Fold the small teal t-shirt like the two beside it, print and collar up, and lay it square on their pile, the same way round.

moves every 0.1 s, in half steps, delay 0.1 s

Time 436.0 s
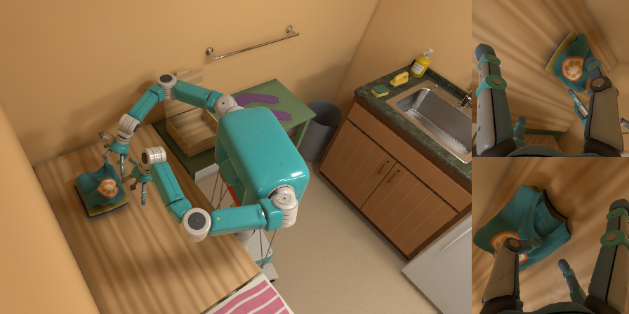C549 R412817495467591474574542553040t500473623i596500608m500527623r407500611e462767574 L447794454463592511416471454126t500573623i594500610m500427623r404500608e508758390

R491460497505502493500
R487460495505502493500
R485460495507502492500
R483466494506502494500
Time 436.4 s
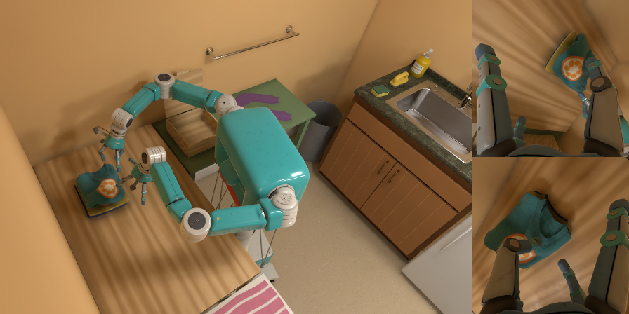C549 R409808494472594479577535553040t500473623i596500608m500527623r407500611e459763569 L447794454463592511416471454126t500573623i594500610m500427623r404500608e508758390

R485472495504502495500
R488478498504502495500
R494482498
R498490499
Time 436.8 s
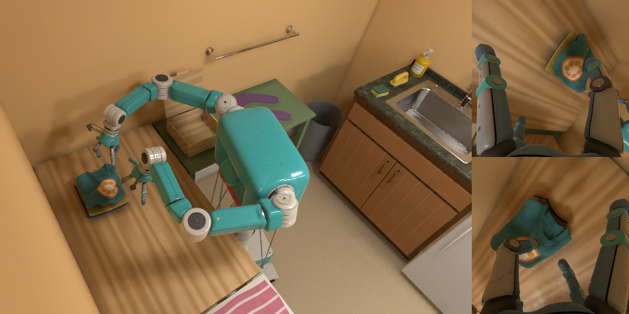C549 R406804493475595482579531553040t500473623i596500608m500527623r407500611e458760564 L447794454463592511416471454126t500573623i594500610m500427623r404500608e508758390

hold
R502496501500500500500
hold
R502498501t500492500i497500503m500505500r497500498
Ri493500506r504500503
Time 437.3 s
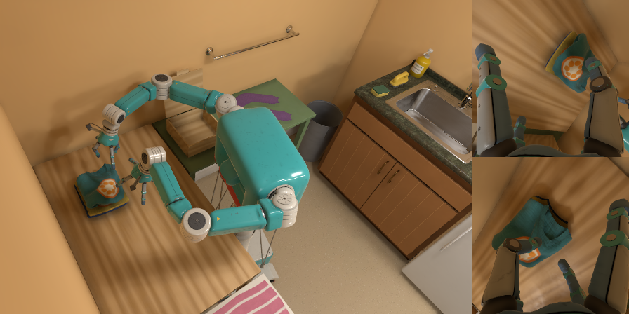C549 R406803493475595482579531553042t500472623i596500608m500528623r407500611e458760564 L447794454463592511416471454126t500573623i594500610m500427623r404500608e508758390

Ri493500506m500506500r505500504
Ri493500506m500505500r507500506
Ri492500505r508500505
Ri492500505r508500505
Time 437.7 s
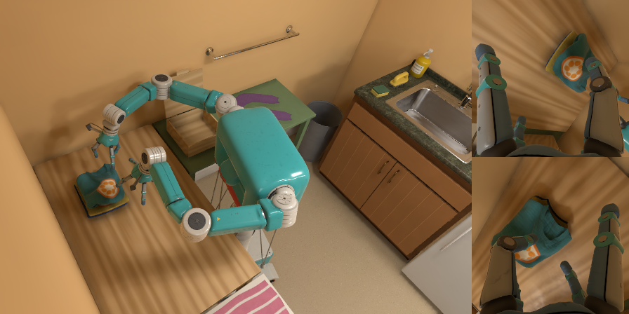C549 R406804493475595482579531553055t500465623i588500615m500534623r413500616e458760564 L447794454463592511416471454126t500573623i594500610m500427623r404500608e508758390

Ri492500505r508500505
Ri492500505r508500504
Ri494500504r506500503
Ri495500503
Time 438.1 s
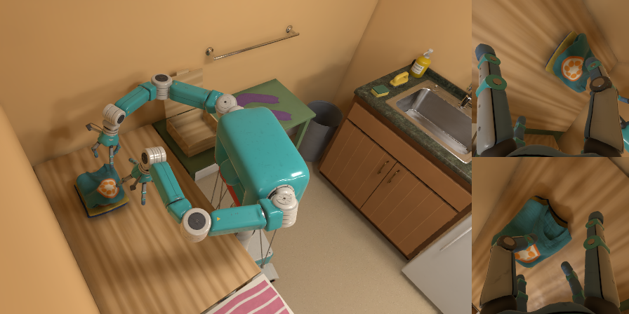C549 R406804493475595482579531553056t500465623i576500623m500535623r427500624e458760564 L447794454463592511416471454126t500573623i594500610m500427623r404500608e508758390

Ri495500502
hold
Ri496500502
R501496498i494500502
R502498494500498500500i495500502
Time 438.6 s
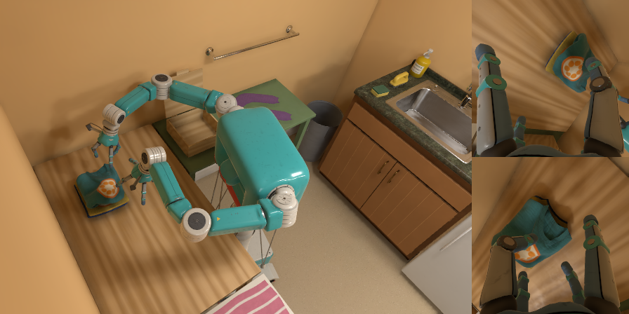C549 R406804493475595482579531553056t500465623i570500626m500535623r430500625e457760564 L447794454463592511416471454126t500573623i594500610m500427623r404500608e508758390

R503498491503496499500i498500501
R503500484503494499500i498500500
R504502476503492497500i499500500
R504504472505490498500i501500500
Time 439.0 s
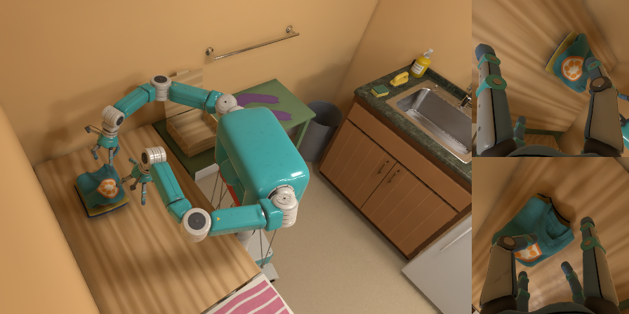C549 R406804490477596483577528557056t500465623i565500627m500535623r430500625e456761560 L447794454463592511416471454126t500573623i594500610m500427623r404500608e508758390

R505504466505488498500i498500500
R507508462508486496500
R506510458508484494500i499500500
R507512456508482496500i497500501
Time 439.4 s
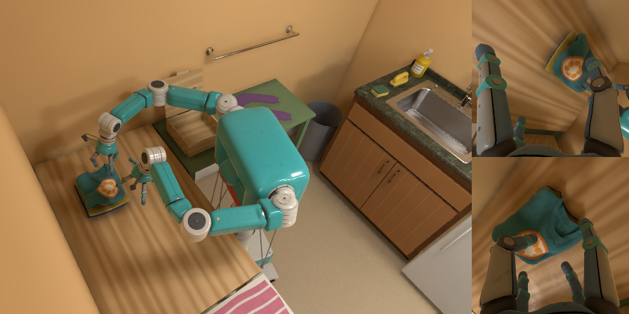C549 R407807481482597486571523566056t500465623i564500627m500535623r430500626e454761551 L447794454463592511416471454126t500573623i594500610m500427623r404500608e508758390

R508514458508482496500i496500501
R507514460508482496500i497500501
R506514458508484496500i498500500
R506518458506486494500i499500500
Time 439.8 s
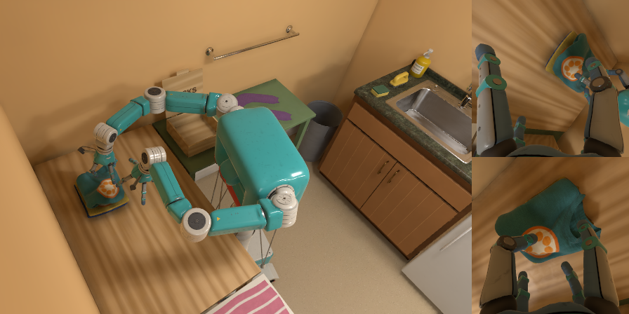C549 R408810472486599490562516577056t500465623i561500628m500535623r430500626e454762539 L447794454463592511416471454126t500573623i594500610m500427623r404500608e508758390

R508520458506488496500
R509524461506488496500i498500500
R508524465506488496500i498500500
R505524474504488495500i498500500
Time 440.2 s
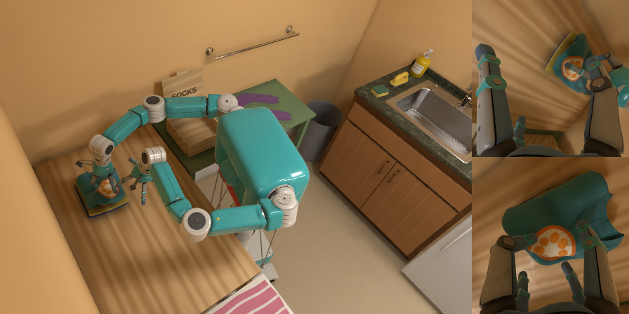C549 R409816463491599494555510583056t500465623i559500628m500535623r430500626e455764527 L447794454463592511416471454126t500573623i594500610m500427623r404500608e508758390

R503522484503490497500i497500500
R503522492503494499500i497500500
R501520496i497500500
R501520498i497500500
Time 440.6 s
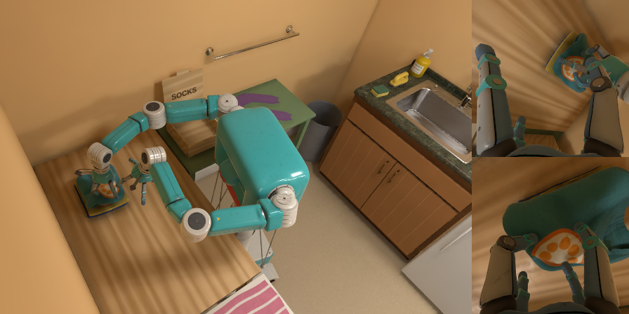C549 R409821461493600495551508586056t500465623i555500628m500535623r430500625e456767523 L447794454463592511416471454126t500573623i594500610m500427623r404500608e508758390

R503520499i497500500
R503518499i497500500
R502514501i497500500
R502510501i497500500
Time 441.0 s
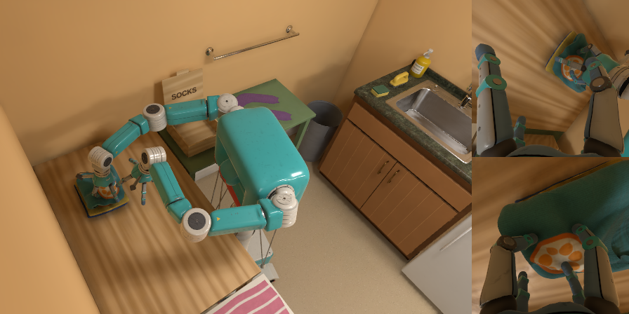C549 R409826461493600495551508586056t500465623i552500628m500535623r429500625e456769522 L447794454463592511416471454126t500573623i594500610m500427623r404500608e508758390

R502508501i497500500
R502506501
Ri498500500r498500499
R500500500i498500499
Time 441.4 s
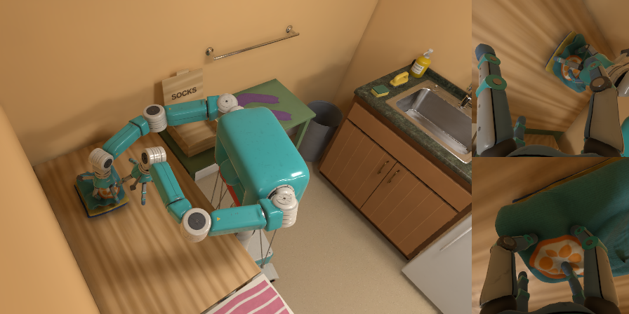C549 R410828461493600495551508586056t500465623i549500628m500534623r429500625e456770522 L447794454463592511416471454126t500573623i594500610m500427623r404500608e508758390

hold
Ri498500499
Ri497500500
Ri496500500
hold
Ri497500499
hold
R502498501i498500499
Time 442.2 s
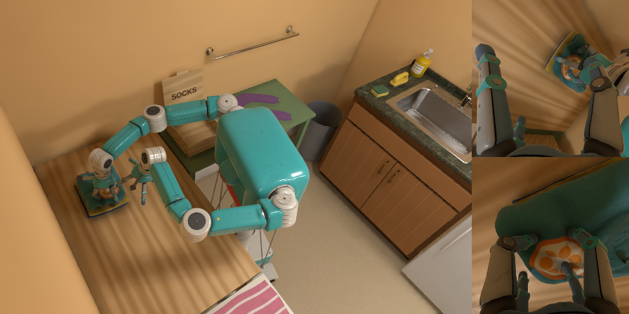C549 R409828461493600495551508586056t500465623i543500626m500534623r430500626e456770521 L447794454463592511416471454126t500573623i594500610m500427623r404500608e508758390

R502500501501498498500i497500499
R503504499501498496500i497500499
R503506499503496497500i497500499
R503506499503496497500i497500499
R503506499503496497500i497500499
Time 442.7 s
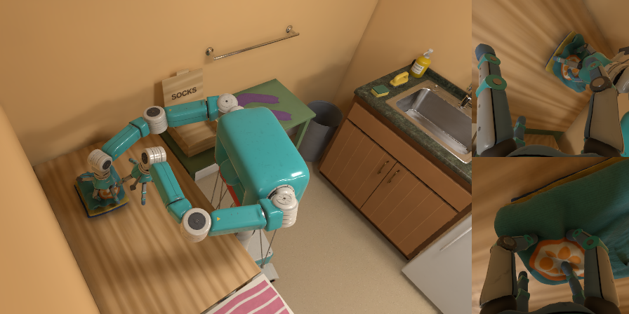C549 R409829461495600497549505587056t500465623i541500625m500534623r430500626e457770518 L447794454463592511416471454126t500573623i594500610m500427623r404500608e508758390

R501506498501498496500i497500499
Ri497500499
R502502501500500500500i496500499
hold
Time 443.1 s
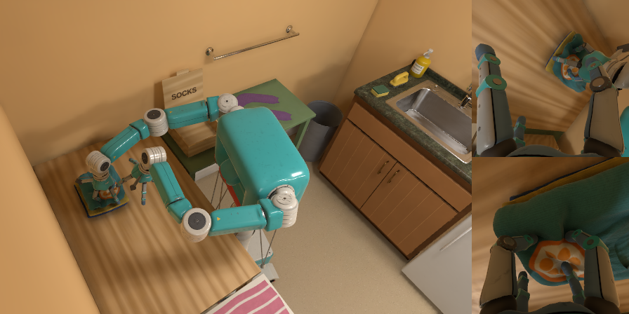C549 R409829460497600498549503587056t500465623i538500624m500535622r430500626e458770516 L447793454463592511416471454126t500573623i594500610m500427623r404500608e508758390

Ri497500499
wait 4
Rt500487501m500508501
hold
Rt500487500m500508501
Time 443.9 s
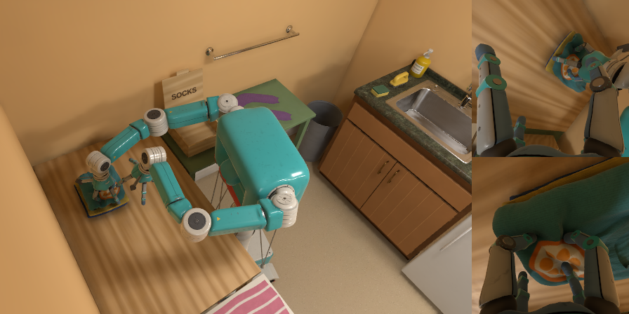C549 R409829460497600498549503587066t500457624i536500623m500536622r430500625e458770516 L447794454463592511416471454126t500573623i594500610m500427623r404500608e508758390

Rt500489500m500508501
Rt500491500m500508501
Rt500493500m500508501
Rt500494500m500508501
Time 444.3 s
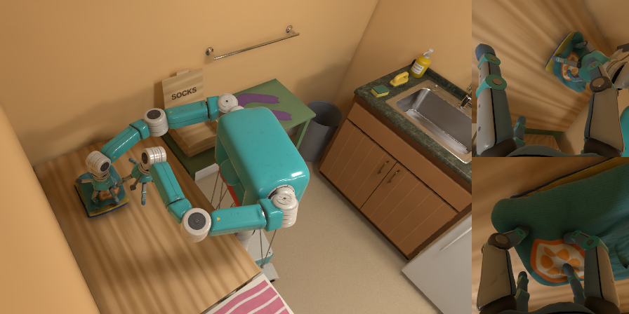C549 R409829460497600498549503587079t500447624i536500623m500539623r429500625e458770516 L447794454463592511416471454126t500573623i594500610m500427623r404500608e508758390

Rt500495500m500508500
Rt500495500m500508500
Rt500496500m500508500
Rt500496500m500507500
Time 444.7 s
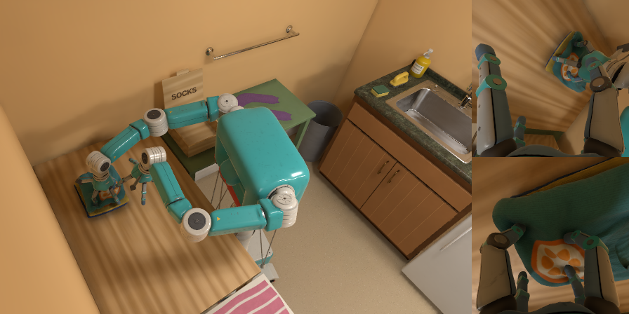C549 R409830460497600498549503587089t500442624i536500623m500544622r429500625e458770516 L447794454463592511416471454126t500573623i594500610m500427623r404500608e508758390

Rt500496500
Rt500496500
Rt500496500
Rt500496500
Rt500496500
Rt500495499
Rt500495499
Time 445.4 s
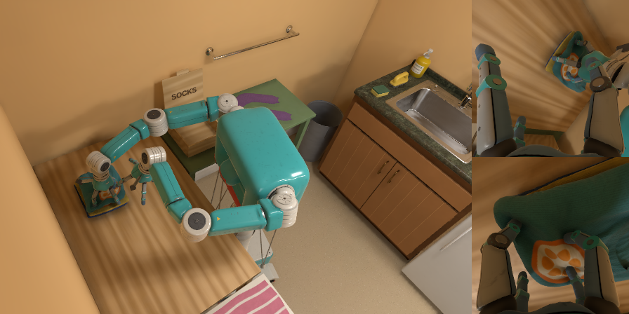C549 R409830460497600498548503587098t500435624i536500623m500546622r429500625e458770516 L447794454463592511416471454126t500573623i594500610m500427623r404500608e508758390

Rt500495499
Rt500496499
Rt500496499
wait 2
R501498503m500504501
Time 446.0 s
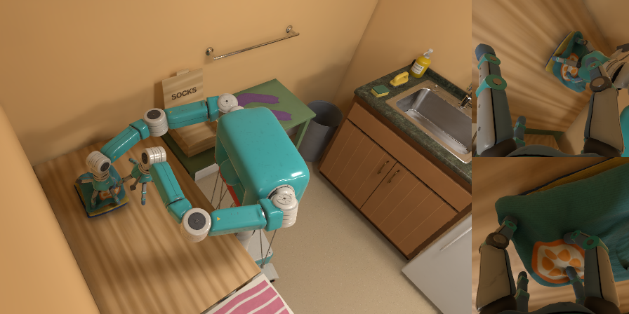C549 R409830460497600498548503587104t500429623i536500623m500547622r429500625e458770516 L447794454463592511416471454126t500573623i594500610m500427623r404500608e508758390

R501496503
R502492501
R502486501m500503500
R502480501499500502500t500501500
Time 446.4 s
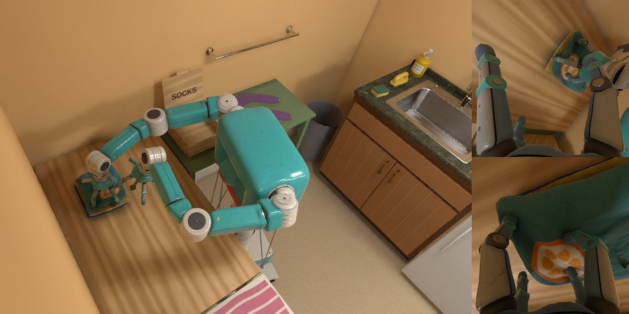C549 R410828460497600498548503587107t500429623i536500623m500549623r429500625e458770517 L447794454463592511416471454126t500573623i594500610m500427623r404500608e508758390

R501474503
R501466503497500501500
R501460503497500501500
R502456507497506503500
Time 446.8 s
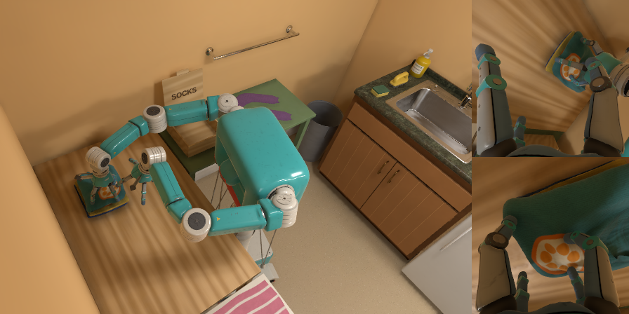C549 R410822460496600497548505587108t500430623i535500623m500551623r429500625e456767519 L447794454463592511416471454126t500573623i594500610m500427623r404500608e508758390

R500450517496514505500
R495440534494518506500
R489432549494522506500
R486432559494524506500
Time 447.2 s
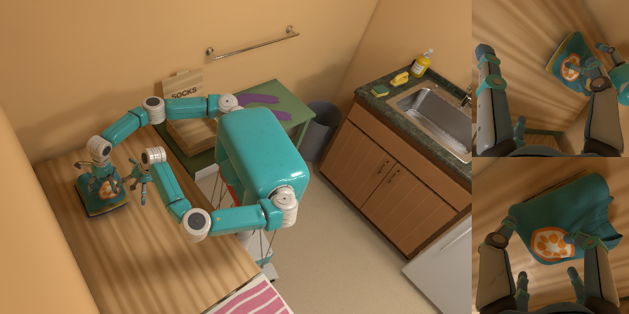C549 R408810467491599493559510580108t500430623i535500623m500551623r429500625e454761530 L447794454463592511416471454126t500573623i594500610m500427623r404500608e508758390

R485436562492524506500
R483444562492524506500
R482454557492524504500
R482462551493524502500
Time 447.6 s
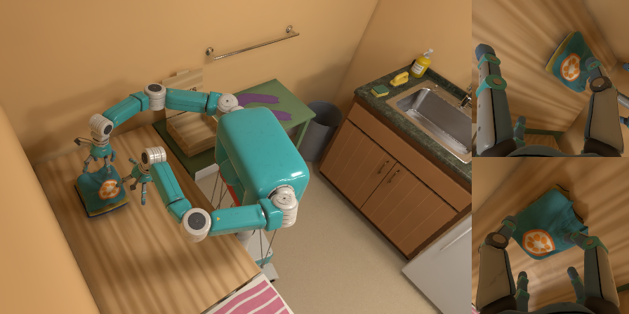C549 R404798480486598489572518567108t500430623i535500623m500551623r429500625e454756544 L447794454463592511416471454126t500573623i594500610m500427623r404500608e508758390

R481468548493522502500
R483476543495518502500
R488482534495514502500
R491488525497510501500
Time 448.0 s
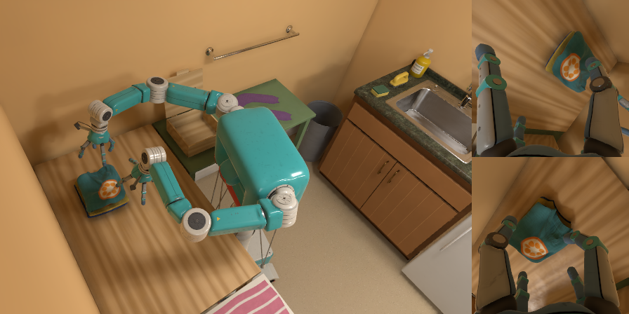C549 R400793489483598487581522555108t500430623i535500623m500551623r429500625e455754552 L447794454463592511416471454126t500573623i594500610m500427623r404500608e508758390

R493492519497508501500
R497494509
hold
hold
